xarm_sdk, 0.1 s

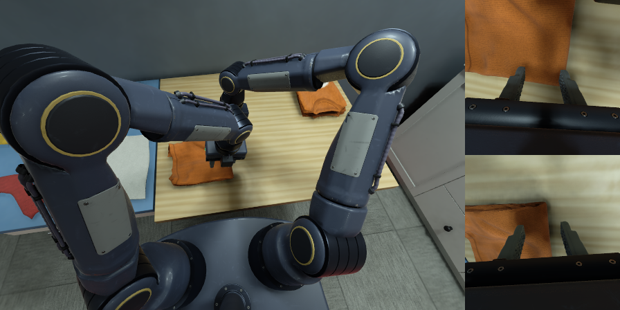R 463 -49 70, -5 15 -99, 0 -99 -15, 53. L 347 -20 71, 10 15 -98, 0 -99 -16, 50. Base. Camera 39 -11 654, 49 -7 -87, -15 -99 0
right.set_servo_cartesian([462.7, -49.5, 70.0, -171.2, 2.8, 0.4])
right.set_gripper_position(407)
left.set_servo_cartesian([346.7, -19.9, 71.0, -171.0, -5.7, -1.0])
left.set_gripper_position(388)
base.move(0.0, 0.0, 0.0)

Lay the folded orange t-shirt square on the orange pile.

right.set_servo_cartesian([459.5, -46.2, 66.6, -170.2, 2.7, 0.4])
left.set_servo_cartesian([345.1, -40.5, 66.1, -170.2, -5.7, -0.9])
